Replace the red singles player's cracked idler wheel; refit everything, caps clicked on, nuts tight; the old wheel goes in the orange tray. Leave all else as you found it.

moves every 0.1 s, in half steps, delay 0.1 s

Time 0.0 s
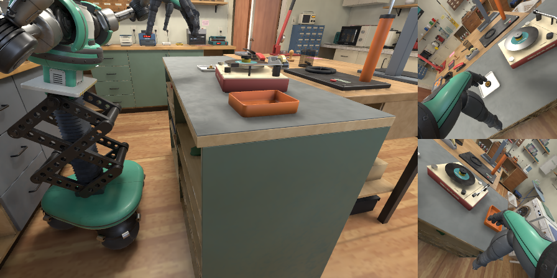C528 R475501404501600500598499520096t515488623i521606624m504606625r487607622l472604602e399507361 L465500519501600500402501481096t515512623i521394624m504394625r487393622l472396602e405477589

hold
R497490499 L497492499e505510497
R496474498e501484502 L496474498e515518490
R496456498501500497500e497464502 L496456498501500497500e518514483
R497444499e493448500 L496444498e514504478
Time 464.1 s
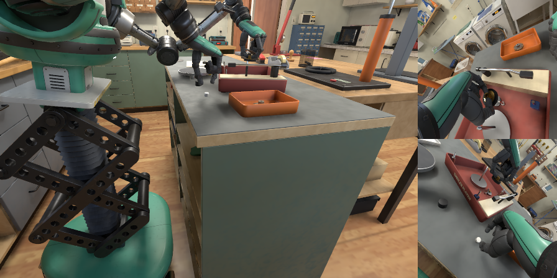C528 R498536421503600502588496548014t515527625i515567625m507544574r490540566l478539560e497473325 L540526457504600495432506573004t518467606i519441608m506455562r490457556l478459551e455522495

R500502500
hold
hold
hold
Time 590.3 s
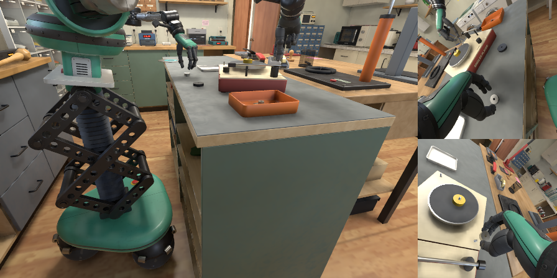C528 R562520451501600500528500596017t515530624i525563626m506561625r490543556l478542551e493475373 L474539501500600500421500562034t515478624i524428625m506428625r490460566l478461560e396486576

L502532499
L500524500
L500516500
L500508500
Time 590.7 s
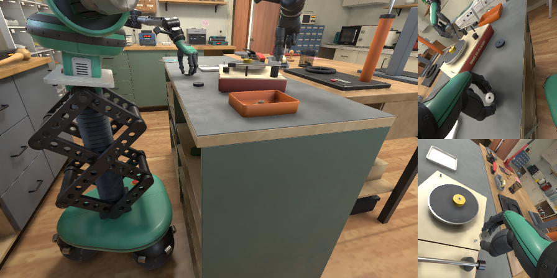C528 R562520451501600500528500596017t515530624i525563626m506561625r490543556l478542551e493475373 L475544501500600500421500562034t515478624i524428625m506428625r490460566l478461560e397489576

hold
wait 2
Lt500496500i500504500m500505500
hold
Lt500496500i500504500m500505500
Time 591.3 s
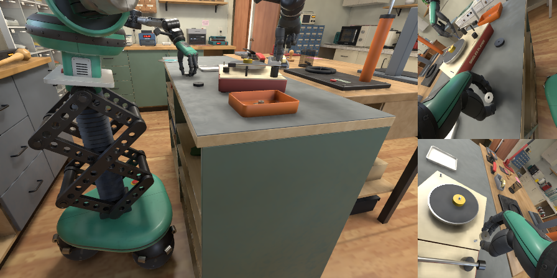C528 R562520451501600500528500596017t515530624i525563626m506561625r490543556l478542551e493475373 L475545501500600500421500562033t515477624i524429625m506429625r490460566l478461560e397489576

Lt500496500i500504500m500505500
Li500504500m500505500
Lt500497500i500504500m500505500
Lt500501500i500504500m500500499
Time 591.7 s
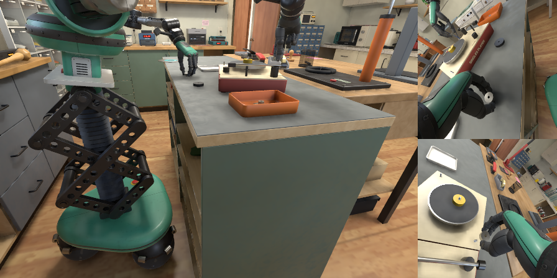C528 R562520451501600500528500596017t515530624i525563626m506561625r490543556l478542551e493475373 L475545501500600500421500562022t515472624i524435625m506436626r490460566l478461560e397489576

Li500505500
Lt501491498i499503499m500505498r500499499l501500499
Lt502481495i499506498m499510497r500500497l501500497
Lt501484496i499504498m499507498
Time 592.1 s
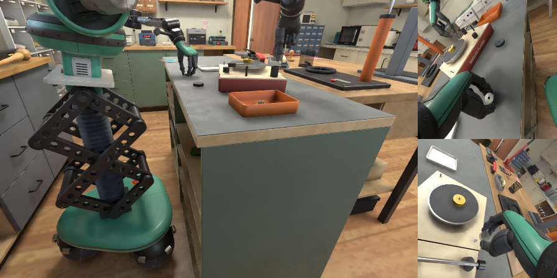C528 R562520451501600500528500596017t515530624i525563626m506561625r490543556l478542551e493475373 L475545501500600500421500562021t515474624i524438626m506437625r490460566l479461560e397489576

Lt501484496i499506498m500507498r500500497l501500497
L500496500t501483495i499508497m500508497r500500497l501499497
L500490500m500509497r500500497
L500484500t501482494i499509497r500500497l500500498
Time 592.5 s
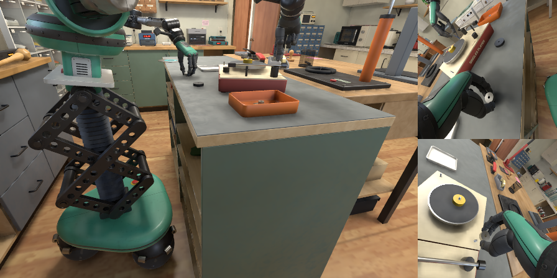C528 R562520451501600500528500596017t515530624i525563626m506561625r490543556l478542551e493475373 L475545501500600500421500562019t515471624i524437625m506438625r490460562l479461556e397489576

L500478500r500500497l500500498
L500476500m500510496l500500498
L499478498t501481494r500499498l500499498
L497484499i498509497
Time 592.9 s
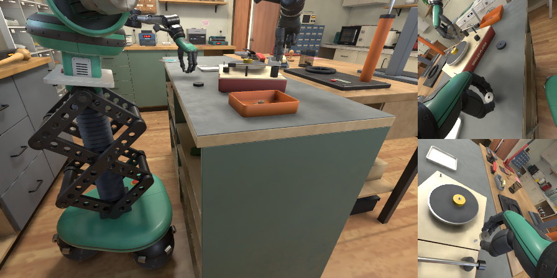C528 R562520451501600500528500596017t515530624i525563626m506561625r490543556l478542551e493475373 L475541501500600500421500562018t516471624i524437625m506438625r491460559l479460553e396488576

Rt505525491m500491497 Lt501480494l500499499
L500496500i498510497m499511495r499499499l500499499
Lt501479493
Lr499499499l500499499
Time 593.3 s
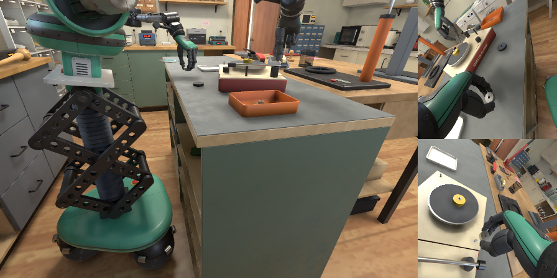C528 R562520451501600500528500596017t516530624i525563626m507561626r490543556l478542551e493475373 L475539501500600500421500562018t516471624i523437625m507438625r490459557l479459551e396487576

L509496499500496500500t501478493m499511495r500498499
L527488496500486500500i499511497
L548476496502472499500m499512495
Rt502525490i496484494 L569468494503460498500t501477492
